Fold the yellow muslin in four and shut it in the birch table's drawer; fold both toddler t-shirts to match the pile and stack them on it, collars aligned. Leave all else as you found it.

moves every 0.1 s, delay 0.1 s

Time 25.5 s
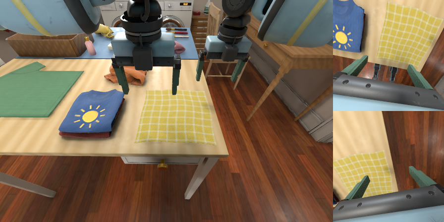C548 R540564350499600499600501497110e589517291 L489551319500600500600500498110e417510295

R498500501
R499501501500500500500
hold
hold
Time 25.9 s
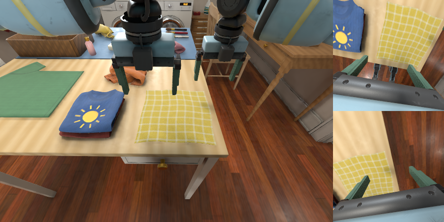C548 R540565351500600500600500496110e588517292 L489552319500600500600500498110e417510295

R500500500500500500488 L500501502500500500488
R498504502 L498505511
R495508504500500500484 L497511521500500500483
R493511507 L495516530
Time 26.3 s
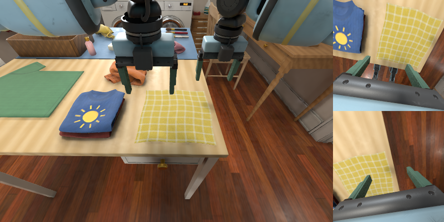C548 R539565351500600500600500496098e588518292 L488552321500600501600500498098e417511295

R492512508500500500488 L494518536500501500488
R491513508 L494520539
R491514508500500500488 L494520540500500500488
R491515509 L494522540
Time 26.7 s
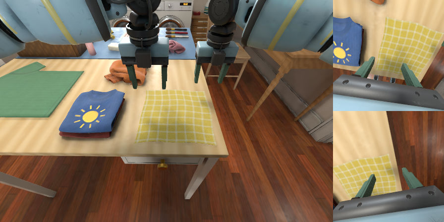C548 R535571355500600500600500496067e582521294 L486561338500600500600500497068e422518298

R492515509500500500488 L495522538501501500488
R494514507 L497522533
R497512506501500500495 L498521527501500500495
R499512505 L499521521
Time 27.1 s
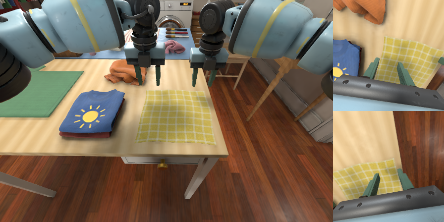C548 R533577358500600500600500496045e578525296 L484570353500600499600500496045e430524300

R500512504500500500495 L500521517501500500494
R500511504 L500522514
R499510503500500500494 L500522513500500500495
R499509503e496501501 L501519510
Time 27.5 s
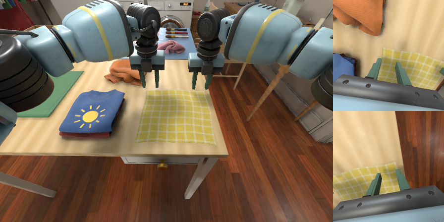C548 R532582360500600500600500496040e576527297 L484578359500600500600500497039e434528301

R500507502 L500514507
L500507504
R500501500 L500502502501500500500
hold
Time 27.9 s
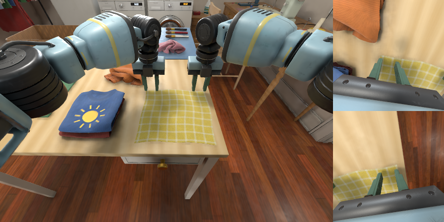C548 R532584361500600500600500496034e576528297 L484584363500600499600500497034e438532301

hold
R500503500 L500503500
R500506500 L501506500
R500507500 L502507500
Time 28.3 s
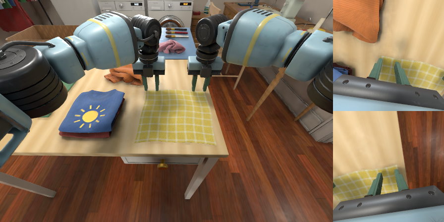C548 R532585361500600500600500496034e575528297 L484585363500600500600500496034e438532301

R500506500 L502506500
hold
R500501500
hold
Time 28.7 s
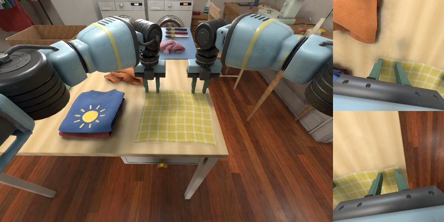C548 R532587361500600500600500496034e576529297 L485587363500600500600500497034e438533301

hold
R500502500 L500502500
R500504500 L500504500
L500504500
hold
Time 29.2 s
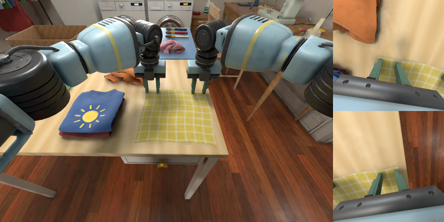C548 R532588361500600500600500496034e576530297 L485588363500600500600500497034e438534301

hold
R500502500 L500504500
R500503500 L500505500
L500506500
hold
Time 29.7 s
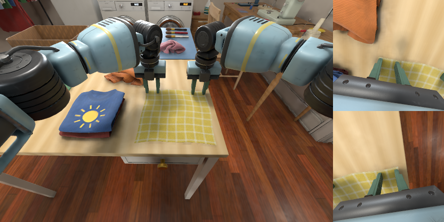C548 R532589361500600500600500496034e576530297 L485588363500600500600500497034e438534302

R500502501
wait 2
R499502501500500499493 L501504500499500500493
R498502501500500499490 L502502500499500500490
R498502500 L503502500
R499502500500500500490 L502502500500500501490
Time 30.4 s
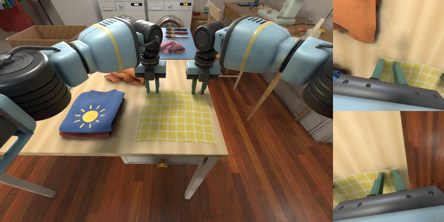C548 R531589361500600500600500497024e575530297 L485588363501600500600499497024e439534301

L503502500500500501490
R498502500500500500496 L502502500500500500496
L502502500
R497502500499500500497 L502502500500500500497
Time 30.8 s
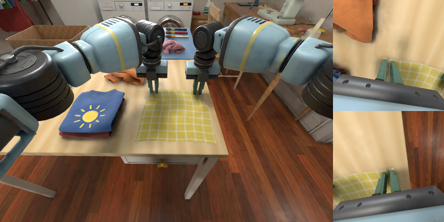C548 R531589361500600501600500497010e575530297 L486588363500600500600500496011e440534301

R497502500
R497502500500500500495 L502502501500500500495
R497502501 L503502501
R497502501 L503502500
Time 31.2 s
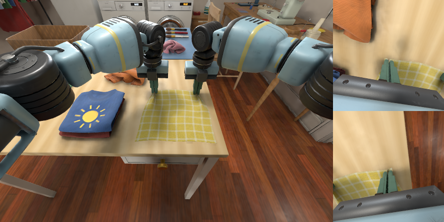C548 R530589361500600500600500497002e574530298 L487588363500600500600500496002e441534301

hold
R499502500
hold
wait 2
R500497499 L500497499
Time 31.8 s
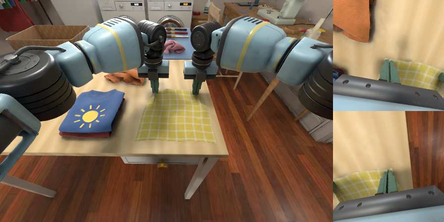C548 R529589361500600500600500497002e573530298 L488588363500600500600500496002e441534301

R500493497 L500493498
R500488497 L500488497
R499486496 L500486496
R500487497 L500487496
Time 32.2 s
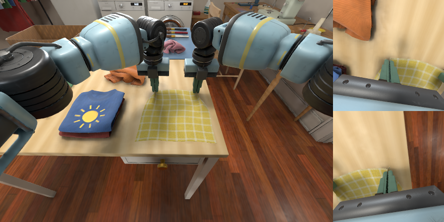C548 R529584359500600500600500497002e575528297 L488583361500600500600500496002e440531301

R500490498 L500491497
R500495499 L500495499
hold
hold
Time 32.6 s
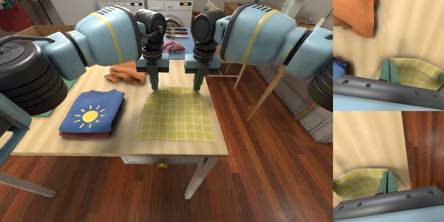C548 R529582359500600500600500497002e575527297 L488581361500600500600500496002e439530301

R500500500
R500499499 L500499499
R500493495502500500500 L500493495502500500500
R500487491504500500500 L500487492504500500500
R499482488505500500500e517484494 L499482488505500500500
R499480486506500500500 L499480486505500499500
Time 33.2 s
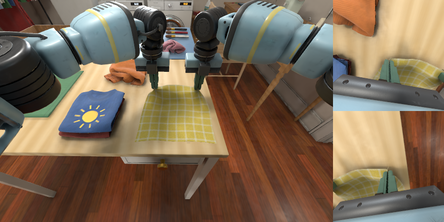C548 R529578356500600504600500497002e580523295 L488577358500600504600500496002e433527301

R499480484506500500500 L499480484506500499500
R499482482507500500500 L499483482507500500500
R499484481508500500500 L500484481508500500500e477483493
R499487479509500500500 L500486479509500499500
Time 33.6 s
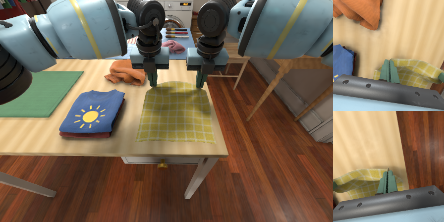C548 R529571350500599513600500496002e586518292 L487570352500599513600500496002e425523299

R500488476510500499500 L499488476510500499500
R499489474511500499500e518486488 L499490474510500499500
R499492474511500500500e516487488 L499491473510500500500
R499494474511500500500 L499494474511500500500
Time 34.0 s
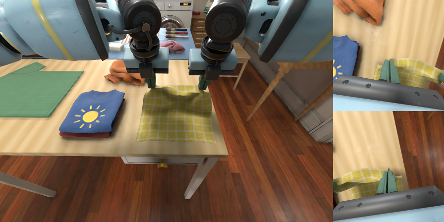C548 R528565339502595530600499496002e597512286 L487564341502595530600499496002e414515296

R500499473511500500500 L499499474511500500500
R499503474511500500500 L499503474511500499500
R499508474510500500500 L499507473511500499500
R498510474510500499500 L499510473510500500500
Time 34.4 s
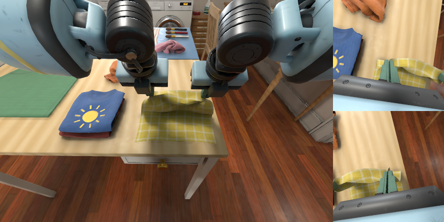C548 R528564328502590544600500496002e601510283 L486564331502590544600499496002e409513294

R499512475510500499500e501497499 L499512475510500500500
R499513477510500500500 L499513477509500500500
R499513479509500500500 L499514479509500500500
R499515480509500499500 L500515480509500500500
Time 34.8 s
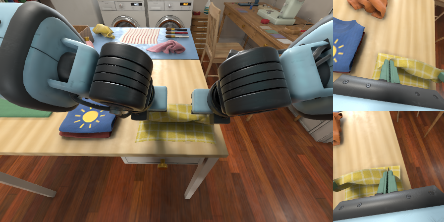C548 R527570318503582558600500496002e601510283 L486569320503582557600499496002e408514293

R499516482508500499500 L500515481508500500500
R499516483507500500500 L499515483507500500500
R499513486506500500500 L499514486506500500500
R500510490505500500500e490504506 L500510490505500500500e510503504
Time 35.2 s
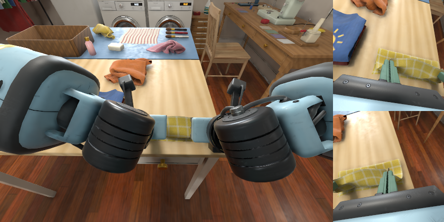C548 R527577309503573568600500496002e596514287 L486576311503573568600499496002e413517296

R500505495 L500506494e507500502
hold
hold
hold
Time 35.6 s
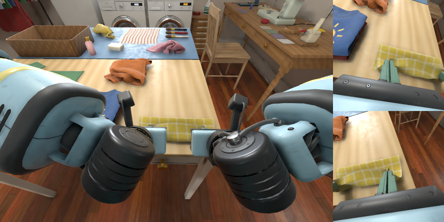C548 R527579307503571570600500496002e595514288 L485578309503571571600500496002e415517296

R501494505 L499494506
R502488512 L499487513
R503483517 L498482517
R503481519 L498481520
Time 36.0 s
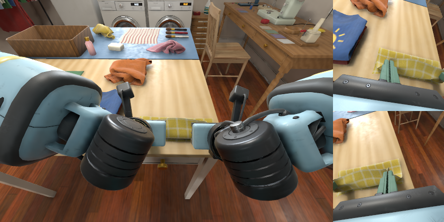C548 R527575310503571570600500496002e597513287 L485574312503571570600500496002e413516295

R504481522 L498482522
R503483524e508492492 L499483524
R503486529501500500500e505493494 L500486529
R503488532 L500488534
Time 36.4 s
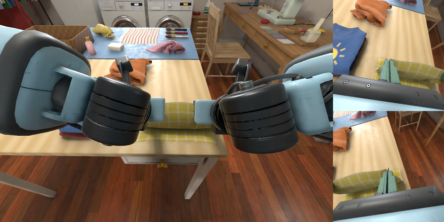C548 R529567322503571571600500496002e602509283 L485566324503571570600500496002e408512293

R502491531 L500491532
R502495526 L500494525501500500500
R501500513 L500500512
R501506499 L499506500
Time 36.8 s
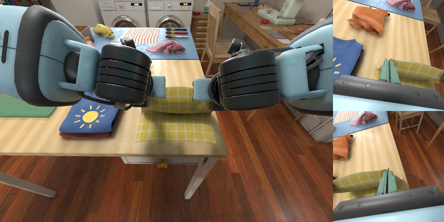C548 R529564332503571571600500496002e602510282 L485563334503571571600499496002e407512293

R501511491 L499512491500500500500
R501515488 L499516487
R500517487e497504503 L498517487
R500517486 L499516486e503503502
